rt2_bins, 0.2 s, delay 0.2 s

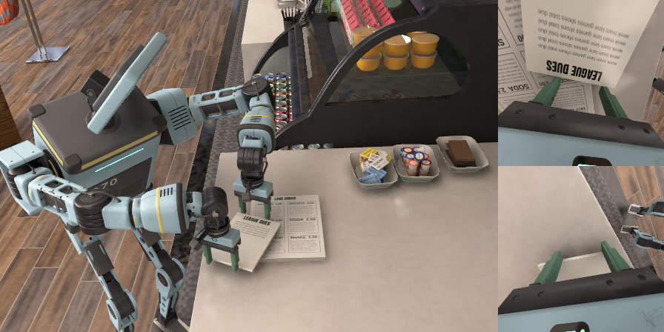R 604 34 42, 1 -2 -100, -92 -38 0, 73. L 515 245 41, -2 1 -100, -92 -38 1, 72. Camera 1450 -526 1049, -64 52 -56, 67 74 -8

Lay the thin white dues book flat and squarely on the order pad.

0 127 135 125 128 128 111 85 139 138 125 127 128 113 89
